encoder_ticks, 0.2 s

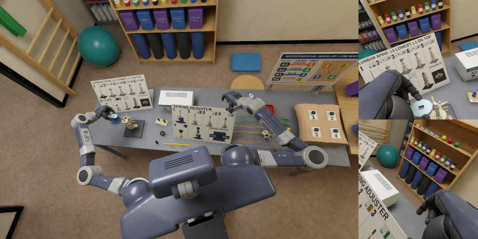R joints 103 90 -85 118 93 -45 19, 423 -330 344, 16 26 -95, 99 0 17, 30, tips 15 16 125, 15 78 126, 7 43 74, -10 40 66, -22 39 59. L joints 51 83 -77 46 109 -67 -21, 638 351 297, -10 -36 -93, -96 27 0, 17, tips 15 -22 124, 15 -65 125, 7 -43 67, -10 -41 60, -22 -40 55. Torso joints 639. Base. Camera -11 -41 1305, 42 -1 -91, -31 -94 -14
3222,3076,1077,3396,3109,1536,2262,30,15,16,125,15,78,126,7,43,74,-10,40,66,-22,39,59,2630,2992,1170,2569,3291,1286,1815,17,15,-22,124,15,-65,125,7,-43,67,-10,-41,60,-22,-40,55,639,0,0,2048

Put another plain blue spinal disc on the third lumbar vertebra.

3222,3076,1077,3396,3109,1536,2262,30,15,16,125,15,78,126,7,43,74,-10,40,65,-21,39,59,2631,2986,1166,2606,3277,1299,1844,2,15,-27,123,15,-60,124,7,-44,67,-10,-41,60,-21,-40,54,639,0,0,2048
